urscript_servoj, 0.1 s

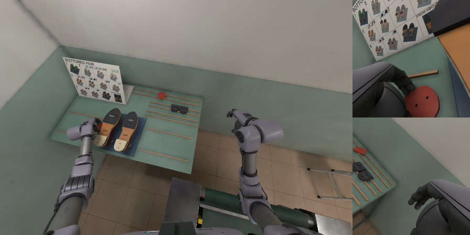R joints 1 16 134 13 -97 11, 430 -310 1057, 0 0 -100, 100 0 0, 71, tips 15 4 125, 24 89 125, 5 89 125, -11 40 66, -27 38 59. L joints 17 29 56 27 -40 2, 525 563 818, 0 0 -100, -96 -29 -1, 55, tips 15 -12 124, 24 -81 126, 5 -82 125, -11 -40 66, -27 -37 60. Torso joints 563. Base. Camera 219 -2 1652, 39 -1 -92, -4 -100 0
servoj([0.0177, 0.2757, 2.3395, 0.2255, -1.6894, 0.1948]) # right
rq_move(68) # right
set_thumb([0.015, 0.004, 0.125]) # right
set_index([0.024, 0.089, 0.125]) # right
set_middle([0.005, 0.089, 0.125]) # right
set_ring([-0.011, 0.040, 0.066]) # right
set_little([-0.027, 0.038, 0.059]) # right
servoj([0.2950, 0.5054, 0.9821, 0.4739, -0.6955, 0.0305]) # left
rq_move(110) # left
set_thumb([0.015, -0.012, 0.124]) # left
set_index([0.024, -0.081, 0.126]) # left
set_middle([0.005, -0.082, 0.125]) # left
set_ring([-0.011, -0.040, 0.066]) # left
set_little([-0.027, -0.037, 0.060]) # left
set_torso([0.563])
set_base([0.000, 0.000, 0.0000])

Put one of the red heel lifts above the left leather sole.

servoj([0.0170, 0.2780, 2.3407, 0.2271, -1.6898, 0.1964]) # right
set_thumb([0.015, 0.003, 0.125]) # right
set_index([0.025, 0.089, 0.125]) # right
set_middle([0.005, 0.090, 0.125]) # right
servoj([0.2916, 0.5037, 0.9806, 0.4739, -0.6896, 0.0309]) # left
rq_move(125) # left
set_thumb([0.015, -0.018, 0.124]) # left
set_index([0.024, -0.082, 0.126]) # left
set_little([-0.027, -0.037, 0.059]) # left
set_base([0.000, 0.000, -0.0001])
